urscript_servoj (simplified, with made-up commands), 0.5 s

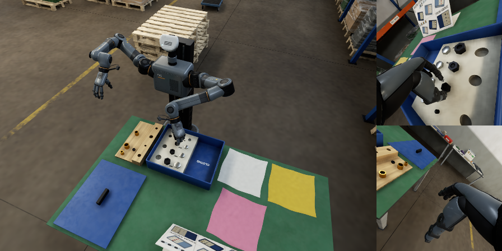R joints 80 129 -63 123 -71 63 -162, 429 -331 1060, 0 0 -100, 100 0 0, 96, tips 17 -13 122, 29 106 123, 6 107 125, -18 107 121. L joints 108 83 -108 134 68 -87 124, 523 253 927, 0 0 -100, -62 -78 0, 17, tips 16 -23 123, 25 -68 125, 6 -44 66, -13 -42 59. Torso joints 535. Base. Camera 1229 587 1985, -61 -23 -76, -38 92 3
right: servoj([1.4008, 2.2513, -1.1072, 2.1446, -1.2459, 1.0948, -2.8224])
right: rq_move(0)
right: set_thumb([0.017, -0.013, 0.122])
right: set_index([0.029, 0.106, 0.123])
right: set_middle([0.006, 0.107, 0.125])
right: set_ring([-0.018, 0.107, 0.121])
left: servoj([1.8829, 1.4498, -1.8900, 2.3324, 1.1927, -1.5182, 2.1590])
left: rq_move(210)
left: set_thumb([0.016, -0.023, 0.123])
left: set_index([0.025, -0.068, 0.125])
left: set_middle([0.006, -0.044, 0.066])
left: set_ring([-0.013, -0.042, 0.059])
set_torso([0.535])
set_base([0.000, 0.000, 0.0000])

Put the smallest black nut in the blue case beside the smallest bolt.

right: servoj([1.4003, 2.2502, -1.1072, 2.1437, -1.2462, 1.0948, -2.8224])
left: servoj([1.9187, 1.3816, -1.8072, 2.2689, 1.2481, -1.4955, 2.0103])
left: set_thumb([0.017, -0.023, 0.123])
left: set_index([0.025, -0.070, 0.125])
left: set_middle([0.006, -0.043, 0.075])
left: set_ring([-0.013, -0.040, 0.066])
set_base([0.000, 0.000, 0.0001])
